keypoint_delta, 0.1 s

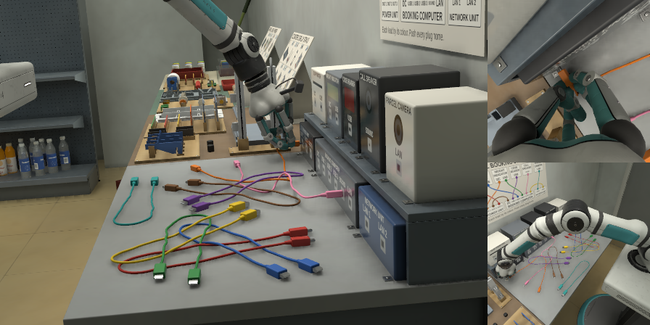R 87 336 1620, 40 92 3, -91 40 -7, 24, tips 0 28 100, 13 -3 147, 10 13 147, -9 13 146, -12 -3 147. Base. Camera 379, -2 23 97, 100 7 0

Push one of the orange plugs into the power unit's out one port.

R502499500486507500514495502t500500500i487498494m493497497r505499499l512499494 B500500500
